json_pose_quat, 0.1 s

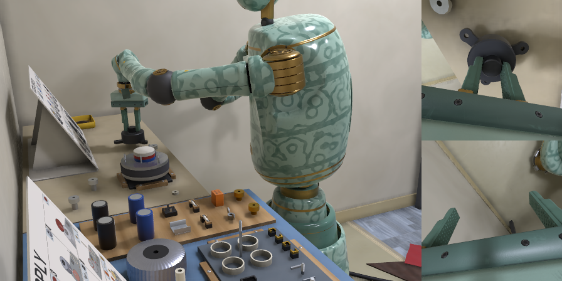R 35 -523 752, -2 -1 -100, 0 100 -1, 110. L 547 -62 892, 0 0 -100, 99 -14 0, 29. Base. Camera 267 1376 1328, 1 -95 -32, -100 0 -3
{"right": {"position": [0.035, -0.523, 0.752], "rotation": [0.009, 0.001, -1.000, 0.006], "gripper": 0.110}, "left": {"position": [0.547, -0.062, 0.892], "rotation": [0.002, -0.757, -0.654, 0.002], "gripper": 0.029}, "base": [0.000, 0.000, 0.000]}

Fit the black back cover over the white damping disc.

{"left": {"position": [0.542, -0.043, 0.934], "rotation": [0.002, -0.756, -0.654, 0.002], "gripper": 0.019}}
